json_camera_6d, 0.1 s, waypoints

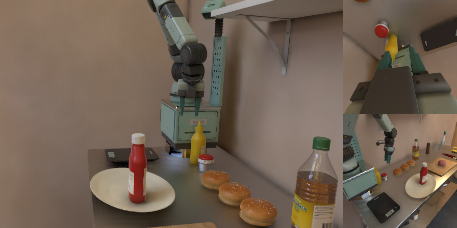R 67 -9 1216, -5 90 43, -100 -5 -1, 45. Camera 450, 4 -98 -18
{"arm": {"position": [0.067, -0.009, 1.216], "rotation": [-0.010, 0.426, -0.905, -0.999, -0.046, -0.011], "gripper": 0.045}}

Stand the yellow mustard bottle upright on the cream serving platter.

{"arm": {"position": [0.105, -0.018, 1.278], "rotation": [-0.071, 0.549, -0.833, -0.997, -0.054, 0.050], "gripper": 0.045}}
